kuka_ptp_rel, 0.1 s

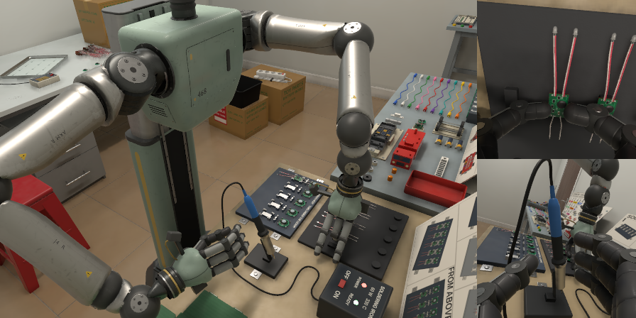R joints 46 86 -108 107 38 62 128, 363 -265 122, 25 96 10, 87 -27 42, 38, tips 0 -29 145, 23 27 146, 0 27 146, -23 27 147. L joints 95 3 -116 80 -64 9 77, 538 -21 6, 1 -3 -100, 2 100 -3, 11, tips 0 16 128, 23 -98 133, 0 -13 130, -23 -91 139. Torso joints 686. Base. Camera 698 -694 711, -48 67 -57, 83 56 -4

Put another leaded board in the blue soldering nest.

R: PTP_REL {A1 0.01, A2 0.01, A3 -0.01, A4 0.03, A5 -0.03, A6 -0.01, A7 -0.05}
R: GRIP(38.3)
L: PTP_REL {A1 1.42, A2 0.80, A3 0.01, A4 2.29, A5 -0.01, A6 0.40, A7 1.28}
L: GRIP(7.2)
